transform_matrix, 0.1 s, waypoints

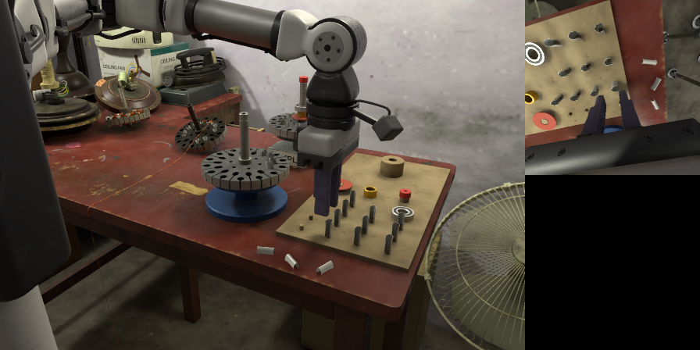R 567 -241 61, 0 0 -100, -97 23 0, 22. Base. Camera 9 -319 354, 87 28 -41, 30 -95 -1
matrix: -0.233 -0.972 -0.001 0.567 -0.972 0.233 0.004 -0.241 -0.004 0.001 -1.000 0.061; gripper: 0.022
base: 0.000 0.000 0.000

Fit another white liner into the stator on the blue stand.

matrix: -0.221 -0.975 0.002 0.559 -0.975 0.221 -0.004 -0.248 0.003 -0.002 -1.000 0.054
base: 0.000 -0.001 0.000
